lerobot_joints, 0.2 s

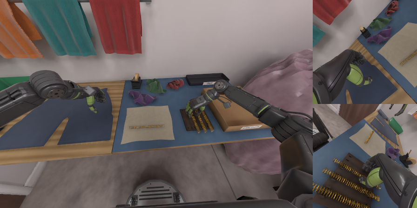R joints 65 51 -71 75 112 -75 -78, 495 -257 823, -1 0 -100, -6 100 0, 25, tips 15 27 124, 21 67 126, 4 67 125, -12 67 122, -27 68 109. L joints 77 68 -68 121 66 -74 43, 466 259 969, -1 0 -100, -98 18 1, 52, tips 15 -13 124, 21 -80 125, 4 -80 125, -12 -81 122, -27 -83 109. Torso joints 376. Base. Head -3 46. Camera 103 -4 1345, 69 -4 -72, -5 -100 0
{"right_j1.pos": 65.2, "right_j2.pos": 50.7, "right_j3.pos": -71.3, "right_j4.pos": 74.5, "right_j5.pos": 111.9, "right_j6.pos": -75.2, "right_j7.pos": -77.9, "right_grip.pos": 26, "right_thumb_x.pos": 15.2, "right_thumb_y.pos": 27.2, "right_thumb_z.pos": 124.1, "right_index_x.pos": 20.8, "right_index_y.pos": 66.8, "right_index_z.pos": 125.5, "right_middle_x.pos": 4.4, "right_middle_y.pos": 66.8, "right_middle_z.pos": 125.1, "right_ring_x.pos": -12.2, "right_ring_y.pos": 66.8, "right_ring_z.pos": 121.5, "right_little_x.pos": -27.2, "right_little_y.pos": 68.4, "right_little_z.pos": 108.8, "left_j1.pos": 76.8, "left_j2.pos": 68.1, "left_j3.pos": -67.8, "left_j4.pos": 121.3, "left_j5.pos": 66.1, "left_j6.pos": -73.6, "left_j7.pos": 43.4, "left_grip.pos": 54, "left_thumb_x.pos": 15.1, "left_thumb_y.pos": -13.3, "left_thumb_z.pos": 124.3, "left_index_x.pos": 21.0, "left_index_y.pos": -80.3, "left_index_z.pos": 125.1, "left_middle_x.pos": 4.1, "left_middle_y.pos": -80.3, "left_middle_z.pos": 125.1, "left_ring_x.pos": -12.4, "left_ring_y.pos": -81.1, "left_ring_z.pos": 121.6, "left_little_x.pos": -27.4, "left_little_y.pos": -83.0, "left_little_z.pos": 109.0, "t1.pos": 375.6, "forward.pos": 0.0, "left.pos": 0.0, "turn_left.pos": 0.0, "pan.pos": -2.9, "tilt.pos": 46.1}

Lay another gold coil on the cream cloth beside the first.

{"right_j1.pos": 65.2, "right_j2.pos": 50.6, "right_j3.pos": -71.3, "right_j4.pos": 74.4, "right_j5.pos": 111.8, "right_j6.pos": -75.1, "right_j7.pos": -77.9, "right_grip.pos": 26, "right_thumb_x.pos": 15.4, "right_thumb_y.pos": 27.5, "right_thumb_z.pos": 124.0, "right_index_x.pos": 20.8, "right_index_y.pos": 66.5, "right_index_z.pos": 125.1, "right_middle_x.pos": 4.4, "right_middle_y.pos": 66.0, "right_middle_z.pos": 125.1, "right_ring_x.pos": -12.1, "right_ring_y.pos": 66.9, "right_ring_z.pos": 121.5, "right_little_x.pos": -27.1, "right_little_y.pos": 68.5, "right_little_z.pos": 108.8, "left_j1.pos": 76.8, "left_j2.pos": 68.1, "left_j3.pos": -67.8, "left_j4.pos": 121.2, "left_j5.pos": 66.1, "left_j6.pos": -73.6, "left_j7.pos": 43.4, "left_grip.pos": 54, "left_thumb_x.pos": 15.3, "left_thumb_y.pos": -12.9, "left_thumb_z.pos": 124.3, "left_index_x.pos": 20.9, "left_index_y.pos": -81.0, "left_index_z.pos": 125.4, "left_middle_x.pos": 4.1, "left_middle_y.pos": -80.5, "left_middle_z.pos": 125.1, "left_ring_x.pos": -12.4, "left_ring_y.pos": -80.9, "left_ring_z.pos": 121.6, "left_little_x.pos": -27.4, "left_little_y.pos": -82.5, "left_little_z.pos": 108.8, "t1.pos": 375.6, "forward.pos": 0.1, "left.pos": -0.1, "turn_left.pos": 0.0, "pan.pos": -2.9, "tilt.pos": 46.1}
